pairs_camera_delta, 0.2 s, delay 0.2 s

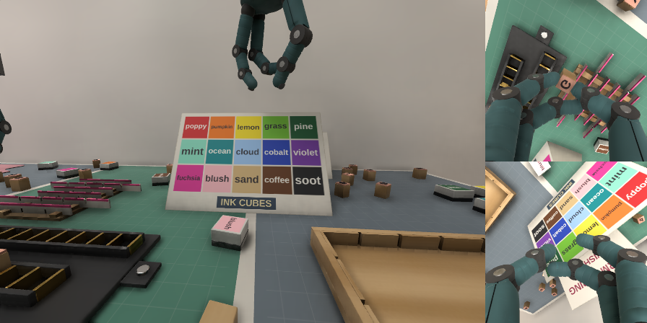R 37 -123 260, 0 95 30, -70 -21 68, 7, tips 0 -21 145, 12 20 146, -12 -13 126. L -330 -3 215, 1 99 17, -39 -15 91, 0, tips 0 14 145, 12 -15 147, -12 11 127. Base. Camera 125, 0 -98 -19

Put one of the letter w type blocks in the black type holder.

R: position x=+96 y=+7 z=+74 rotation rx=+3.2 ry=-32.2 rz=-7.4 grip=-1 thumb thumb_x=+0 thumb_y=+0 thumb_z=+0 index index_x=+0 index_y=+1 index_z=+0 middle middle_x=+0 middle_y=+0 middle_z=+1 | L: position x=+3 y=+6 z=-11 rotation rx=-0.5 ry=-0.1 rz=+0.5 grip=+1 thumb thumb_x=+0 thumb_y=-9 thumb_z=-4 index index_x=+0 index_y=+9 index_z=-3 middle middle_x=+0 middle_y=+2 middle_z=-1 | base forward=+0 left=+0 turn_left=+0.0
